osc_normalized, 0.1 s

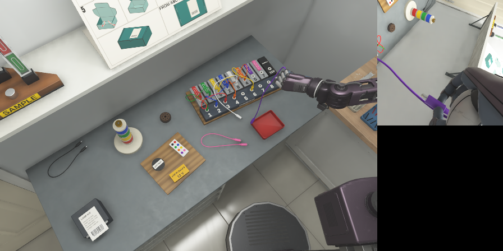R 518 123 458, 92 10 -38, -10 99 0, 0, tips 14 30 90, 16 47 91, 6 38 53, -9 36 47, -19 35 42. Base. Camera -20 486 1261, 42 -2 -91, -9 -100 -2

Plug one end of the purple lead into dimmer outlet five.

[-0.008, 0.160, -0.012, 0.000, 0.000, 0.000, 1.00, 0.000, 0.000, 0.000, 0.000, 0.000, 0.000, 0.000, 0.000, 0.000, 0.000, 0.000, 0.000, 0.000, 0.000, 0.000, 0.000, 0.000, 0.000]
